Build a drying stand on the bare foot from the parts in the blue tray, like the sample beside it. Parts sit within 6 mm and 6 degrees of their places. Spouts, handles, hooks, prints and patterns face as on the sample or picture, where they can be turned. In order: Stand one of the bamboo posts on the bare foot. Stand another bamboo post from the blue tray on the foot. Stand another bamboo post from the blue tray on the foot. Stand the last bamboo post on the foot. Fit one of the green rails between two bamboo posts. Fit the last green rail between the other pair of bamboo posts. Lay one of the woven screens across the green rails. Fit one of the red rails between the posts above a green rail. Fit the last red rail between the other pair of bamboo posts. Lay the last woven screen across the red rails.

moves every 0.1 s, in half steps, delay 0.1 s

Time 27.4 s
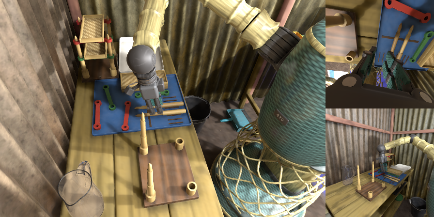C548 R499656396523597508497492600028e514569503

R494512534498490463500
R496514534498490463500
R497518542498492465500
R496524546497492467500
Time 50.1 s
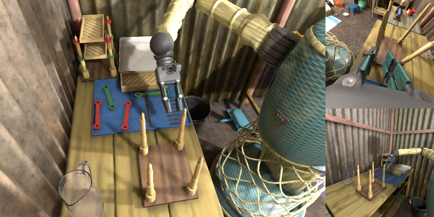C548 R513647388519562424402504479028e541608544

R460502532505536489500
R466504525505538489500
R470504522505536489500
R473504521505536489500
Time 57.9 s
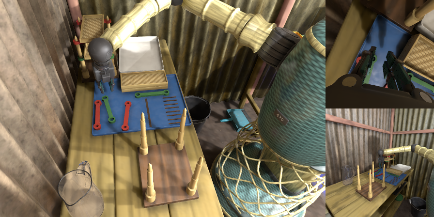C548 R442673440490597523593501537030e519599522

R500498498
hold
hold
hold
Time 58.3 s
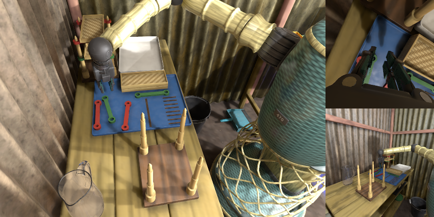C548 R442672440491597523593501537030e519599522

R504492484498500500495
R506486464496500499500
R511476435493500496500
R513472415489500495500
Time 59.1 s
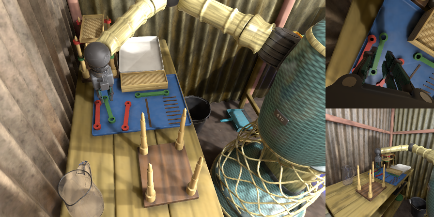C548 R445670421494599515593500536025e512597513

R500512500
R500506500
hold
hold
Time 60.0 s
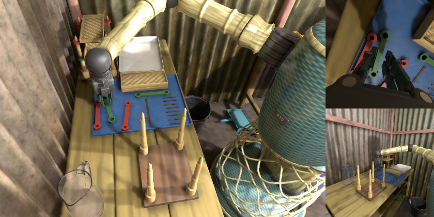C548 R445675420494599514593500536025e511599512

R502538500502500502500
R500524500
R500510500
hold
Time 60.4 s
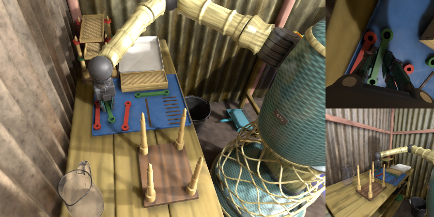C548 R445683421494599515593501537025e511601512

hold
R500500498500500500475
hold
hold
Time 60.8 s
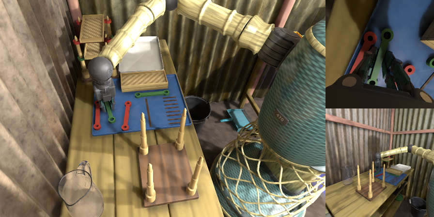C548 R445684421493599515593501537025e511601512

hold
hold
hold
R500484500
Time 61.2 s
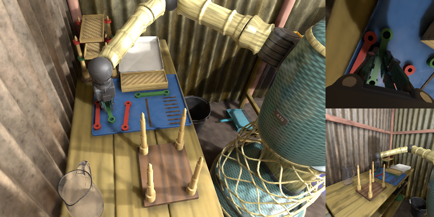C548 R445684421494599515593501537017e511601512

R502466500
R505442495500498500500
R509424486500496500500e504480501
R521414470500492500500e501478496
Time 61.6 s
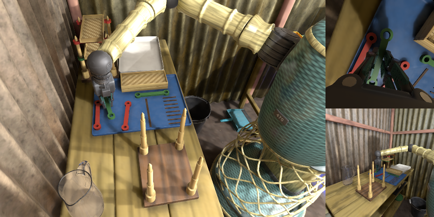C548 R445675420493599515593501538017e511599513

R534414457500486498500
R541416446500478498500
R542418442500470500500
R544420442500466500500
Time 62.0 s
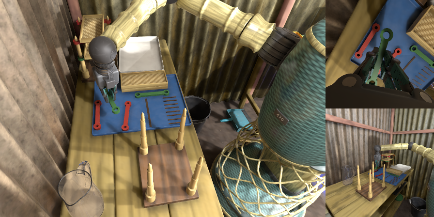C548 R452657411492599513587501549017e511593511

R544420442500464498500
R542418442500464498500
R542420442500464500500e492468472
R544420442500464500500e493468470
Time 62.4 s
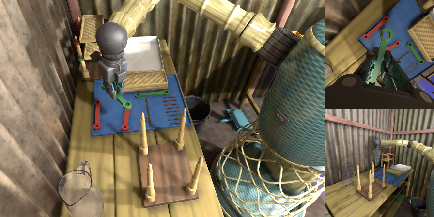C548 R462639398488599511571500571017e510584506

R544422440500464498500e491466465
R546426434500462500500e490464461
R550434431500462500500e491464459
R555442428500464500500e490466455
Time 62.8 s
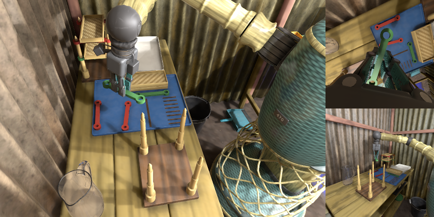C548 R470625387486599508551500586017e508577498

R556448424500464498500e487468448
R559460421500464498500e486470444
R560468417498464500500e485474441
R562478416498462500500e483478437
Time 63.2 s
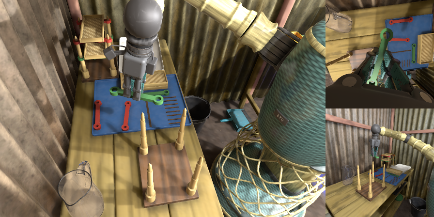C548 R484613369484599504523499597017e506569487

R564486414500462500500e484480433
R564496414500466500500e483486429
R565500412498470498500
R561506411498474498500
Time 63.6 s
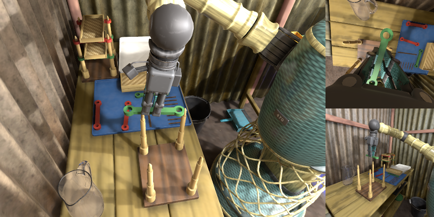C548 R496611353483599500499499600017e502565472

R557510412500480500500
R546518422500490500500e489496424
R533524438498496500500
R516524458
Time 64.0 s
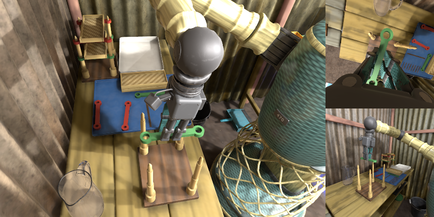C548 R509614333484599498484499599017e500562454

R505516477
R503508488
R501504496
hold
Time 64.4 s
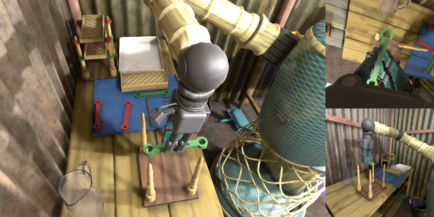C548 R510617328484599498484500599017e499563448

hold
hold
R502508490
R502518482
R501534476
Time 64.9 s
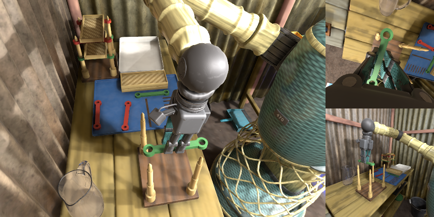C548 R511617327484599497484500599017e499563447

R503544476500500502500
R504548484e490522481
R501544494e489524493
R500536500e492520498
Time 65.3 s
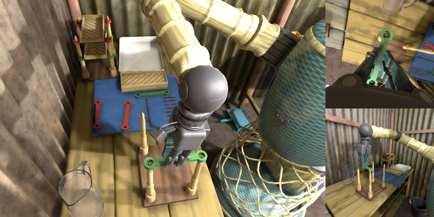C548 R511625323484599498484500599017e497566442

R500526500
R502520500
R500516500
hold
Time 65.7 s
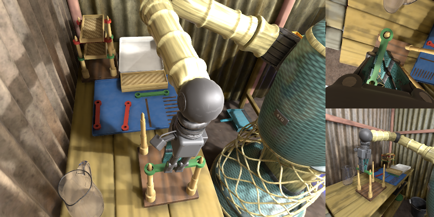C548 R511632323484599497484500599017e496569442

hold
hold
R500496500
R498486500
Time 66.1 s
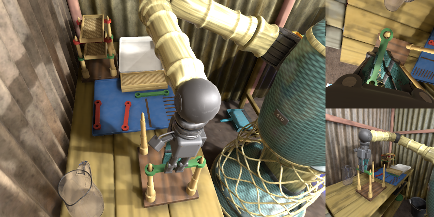C548 R511633323487599497484501599017e496570442

R497486497
R497492497500500502500
R499498496
R503498497
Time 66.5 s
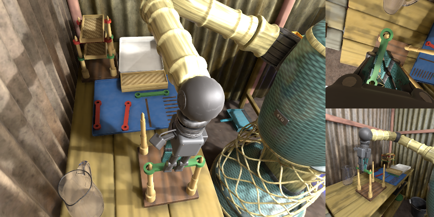C548 R510631322483599497484500599017e496568442

R507498497
R508500502
R505500505
R503500507
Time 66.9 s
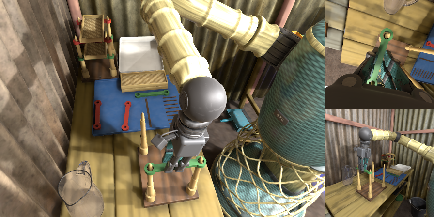C548 R511631322483599497484500599017e497568441

R499500506
R497500505
R493498503
R494498499
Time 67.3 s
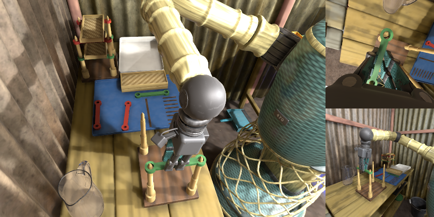C548 R511631323483599497484500599017e497568443

R495500495
R497500493
R503500497
R506500499
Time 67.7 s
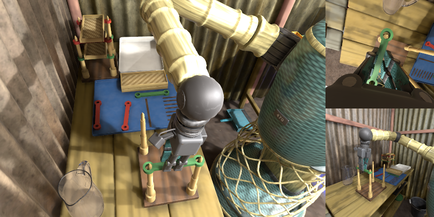C548 R510631323483599497484500599017e496568442

R506506501
R502512500
R500514500
R500514500
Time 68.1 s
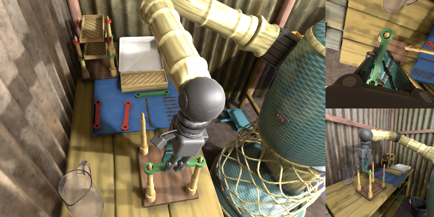C548 R511632323483599497484500599017e496568442

hold
hold
hold
R502514498e495514497
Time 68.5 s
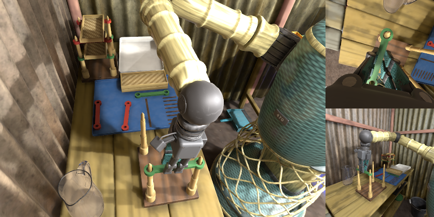C548 R511634323483599497484500599017e496569442

R500532498
R500556500
R500568500
R502568498
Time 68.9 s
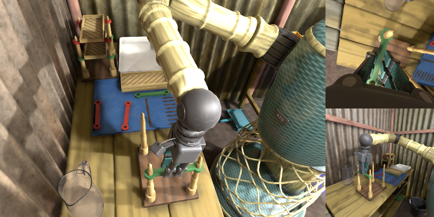C548 R511641323483599497484500599017e495573441

R500556498500498500500e489532493
R502536498
R502522500
R500510500
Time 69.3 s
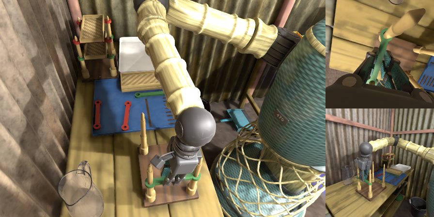C548 R511653323483599497483500599017e493579440

hold
hold
hold
R500502500500500500511
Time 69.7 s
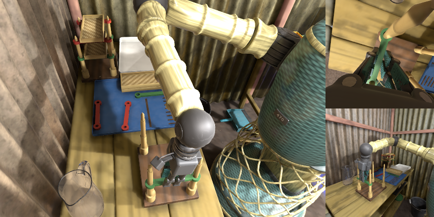C548 R511654323483599497483500599017e492579440

hold
hold
hold
hold
hold
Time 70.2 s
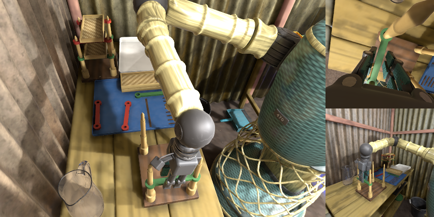C548 R511654323483599497483500599028e492579440

R500484500
R501468504
R498456526
R492454554500500500472
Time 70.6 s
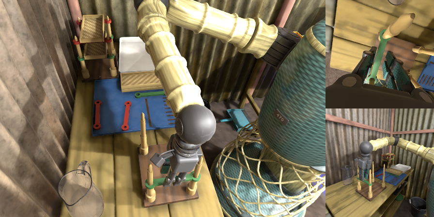C548 R511650324483599497483500599028e493577441

R485462583e511490589
R483474601e514500610
R482484609e519506615
R482490609502502500500e523508616
